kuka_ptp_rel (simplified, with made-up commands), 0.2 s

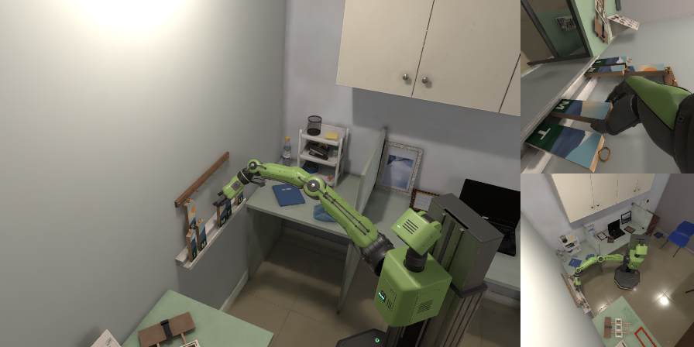R joints -37 119 37 53 60, 537 -704 905, 45 -52 -72, 73 68 -3, 44, tips 29 27 125, 20 83 125, 4 89 125, -10 38 59. Torso joints 395. Base. Camera 874 722 2050, -28 -77 -57, -94 34 1

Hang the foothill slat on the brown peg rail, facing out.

PTP_REL {A1 -0.21, A2 0.62, A3 -1.02, A4 1.49, A5 -1.48}
GRIP(28.3)
